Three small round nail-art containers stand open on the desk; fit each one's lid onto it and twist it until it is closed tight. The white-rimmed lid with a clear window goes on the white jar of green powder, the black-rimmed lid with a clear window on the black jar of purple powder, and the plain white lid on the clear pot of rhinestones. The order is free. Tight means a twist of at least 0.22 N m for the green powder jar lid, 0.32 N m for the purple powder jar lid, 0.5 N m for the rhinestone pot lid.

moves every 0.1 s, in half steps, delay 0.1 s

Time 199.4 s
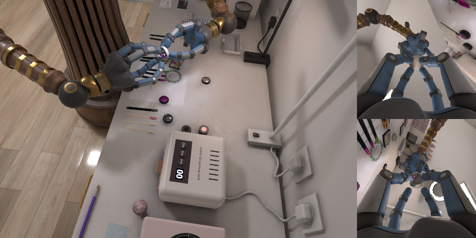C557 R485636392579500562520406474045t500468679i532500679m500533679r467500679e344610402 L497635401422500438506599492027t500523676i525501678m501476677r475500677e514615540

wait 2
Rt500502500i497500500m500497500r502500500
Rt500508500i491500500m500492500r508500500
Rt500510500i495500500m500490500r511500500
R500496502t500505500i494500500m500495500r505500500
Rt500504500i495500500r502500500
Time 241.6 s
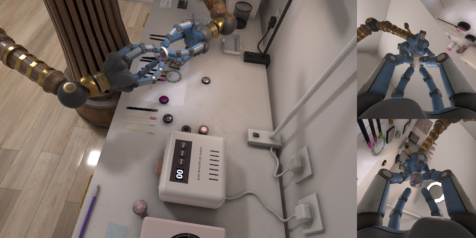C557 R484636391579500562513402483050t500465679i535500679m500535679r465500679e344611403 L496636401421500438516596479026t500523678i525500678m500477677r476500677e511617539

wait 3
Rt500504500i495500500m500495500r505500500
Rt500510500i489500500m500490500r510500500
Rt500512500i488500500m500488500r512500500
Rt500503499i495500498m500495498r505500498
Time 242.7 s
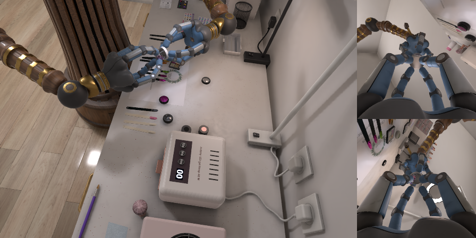C557 R484636391579500562513402483026t500476677i522500677m500522676r477500677e344611403 L496636401421500438516596479026t500523678i525500678m500477677r476500677e511617539

hold
Ri496500498m500497499r505500498 Lt500492496i486500493m500512494r512500494
Rt500501499 Lt500490495i484500492m500514493r514500493
Lt500489495i482500491m500515492r516500492
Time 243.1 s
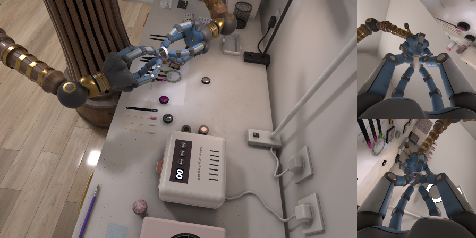C557 R484636391579500562513402483024t500478677i521500677m500521676r477500677e344611403 L496636401421500438516596479026t500523678i525500678m500477677r476500677e511617539

hold
hold
Lt500489494i482500490
hold
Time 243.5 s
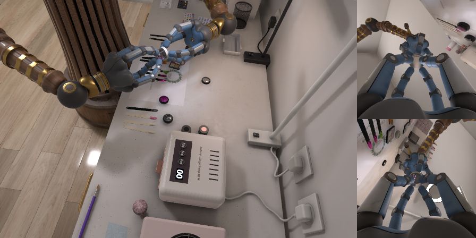C557 R484636391579500562513402483022t500479676i521500677m500521677r477500677e344611403 L496636401421500438516596479026t500523678i525500678m500477678r476500677e511617539

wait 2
R503498505 L496498499
R504498507 L493498497
R504498507
hold
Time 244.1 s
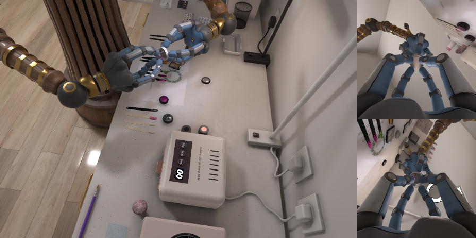C557 R484636391579500562513402483022t500479676i521500677m500521676r477499677e344611403 L496636401421500438516596479026t500523678i525500678m500477678r476500677e511617539

R498498502 L498498502
hold
hold
hold
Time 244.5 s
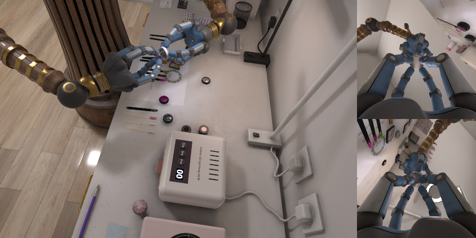C557 R484636391579500562513402483022t500479676i521500677m500520676r477499677e344611403 L496636401421500438516596479026t500523678i525500678m500477678r476500678e511617539

hold
Lt500490495i483500491r515500492
Lt500493497i488500494m500510495r510500495
hold
R501498504 L496498499t500493496
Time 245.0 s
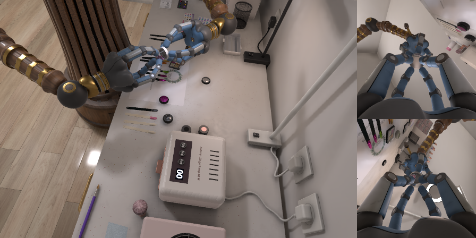C557 R484636391579500562513402483022t500479676i521500677m500520676r477499677e344611403 L496636401421500438516596479026t500523678i525500678m500477678r476500677e511617539

R503498505 L493498497
R506500509 L491498496t500492496i486500493m500512494r512500494
R508500510 L489498496t500490495i484500492m500514493r514500493
R511498514 L486498493t500489494i482500490m500515491r516500491
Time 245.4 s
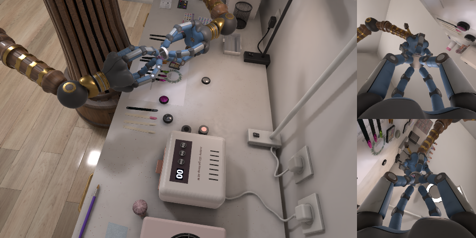C557 R484636391579500562513402483022t500479676i521500677m500520676r477499677e344611404 L496636400421500438516596479026t500523678i525500678m500477678r476500677e511617538

R514498515500498500500i496500499 L482498492
R512500518t500500501
Lr516500492
hold
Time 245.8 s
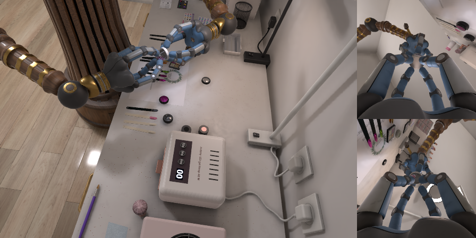C557 R485636391579500562513402484022t500479676i521500677m500521676r477500677e344611403 L497636400422500438517596479026t500523678i525500678m500477677r476500677e511617538

R512498518
hold
hold
hold
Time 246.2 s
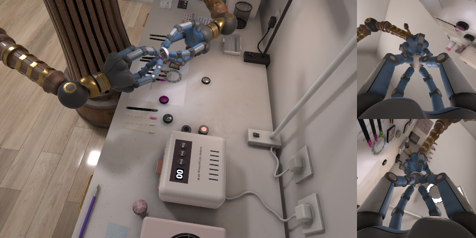C557 R485636391579501562514402484022t500480676i521500677m500521677r477500677e344611403 L497636400422500438517596479026t500523678i525500678m500477677r476500677e511617538

L477498491
L473498487t500490495i484500492m500514493r514500493
L470498486
L468498484500504500500t500491496i486500493m500512494r513500494
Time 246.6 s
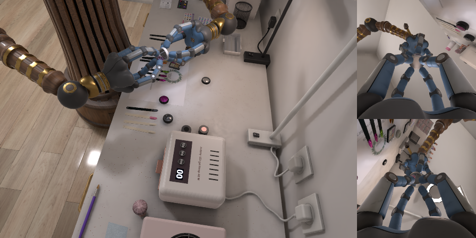C557 R485636390579501562514402484022t500480676i521500677m500521677r477500677e344610403 L496636400422500438517596479026t500523678i525500678m500477677r475500677e511617538

L466498483t500492496r512500494
L464498483
Lm500511494
Li487500494m500511495r511500495
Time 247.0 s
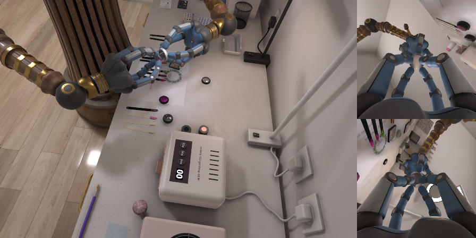C557 R484636389579501561514402484022t500480676i521500677m499521677r477500677e344610403 L496636399421501439517596480026t500523677i525500678m500477677r475500677e511616537

hold
L466500487498502502500t500493497
hold
hold
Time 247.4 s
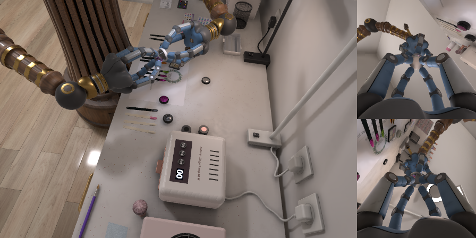C557 R484636389579501561514402484022t500480676i521500677m499521677r477500677e344610403 L495636399421501438517596480026t500523677i525499678m500477677r475500677e511616537

R525498531
R528498535
R530498536502496498500 L467498489
R533498540
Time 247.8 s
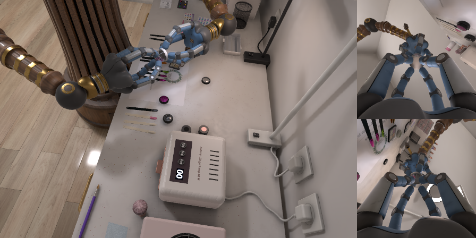C557 R484636390579501561514402484022t500480676i521500676m499521676r477500677e344610403 L496636399421501438517596480026t500523677i525499678m500477677r475500677e511616537

R533498540
R533498540502496500500
R531498540
hold
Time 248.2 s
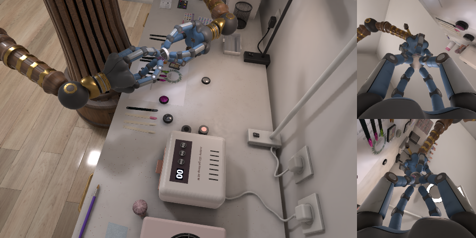C557 R485636390578501562514402484022t500480676i521501676m499521676r477500677e345610403 L497636399421501438517596480026t500523677i525499678m500477677r475500677e511616538

hold
hold
L455500481496504501500
R529498539504496501500 L455500481496504499500
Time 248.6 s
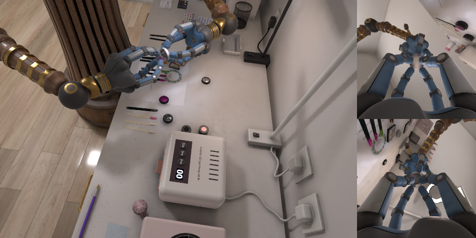C557 R485636390578501562514402484022t500480676i521501676m499521676r477500677e345610403 L497636399421501438517596480026t500523677i525499678m500477677r475500677e511616538

R531498538509496504500e519498494 L455498479493502495500
R531498540512498508500e519498494 L453498480488502492500
R530500543512498510500 L453500480486504493500
R530500543512496508500 L453500480488504492500
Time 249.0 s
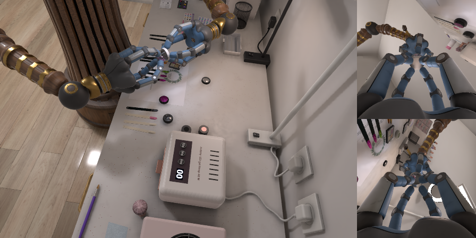C557 R486636390579501562518404480022t500480676i522499677m501521676r477501676e345609401 L497636399422501438521594475027t500523677i524498677m497477677r474501678e511617538

R530500543509496504500
L453498480496502499500
hold
hold
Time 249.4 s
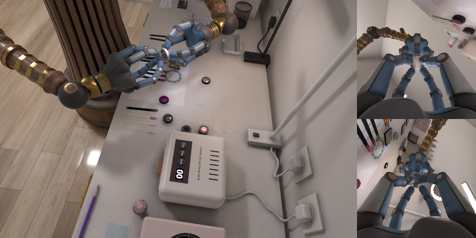C557 R486636390579501562521406475022t500480676i522498677m502522676r477502676e344609401 L497636399421502438525592471026t500523677i523497676m496477676r474502678e511617537

hold
hold
hold
hold
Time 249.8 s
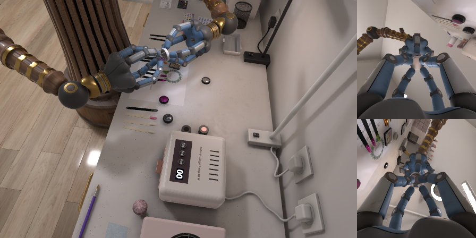C557 R486636390579501562521406475022t500480676i522498677m502522676r477502676e344609401 L497636399422502438525592471026t500523677i523497676m496477676r474502678e510617537

R532498542 L453498481
hold
R531500540 L451498482
Le498500482
